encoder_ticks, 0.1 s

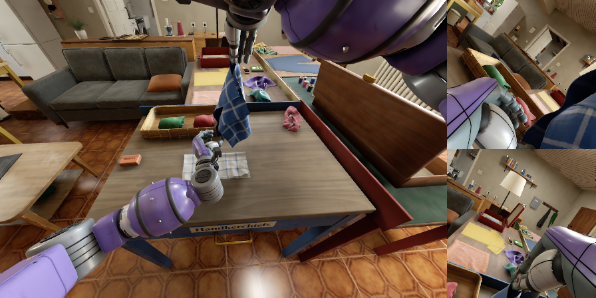R joints 132 30 -74 111 44 -102 83, 581 -69 1168, 43 -2 -90, 88 -23 42, 0, tips 15 45 125, 21 53 126, 4 48 125, -13 47 121. L joints 69 21 -69 106 -33 -75 161, 599 -15 915, 79 -58 -21, -59 -81 0, 33, tips 15 -23 124, 21 -71 125, 4 -71 125, -13 -71 122. Torso joints 383. Base. Head -5 45. Camera 182 -7 1264, 70 -6 -71, -9 -100 0
3547,2393,1202,3314,2548,889,2996,0,15,45,125,21,53,126,4,48,125,-13,47,121,2830,2292,1259,3253,1668,1194,3878,33,15,-23,124,21,-71,125,4,-71,125,-13,-71,122,383,0,0,2048,1991,2560

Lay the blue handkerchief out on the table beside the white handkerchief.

3547,2393,1202,3313,2548,888,2996,0,17,65,117,20,38,120,5,43,123,-13,47,121,2811,2249,1300,3199,1651,1235,3854,33,15,-23,124,21,-71,125,4,-71,125,-12,-71,122,383,0,0,2048,1991,2562
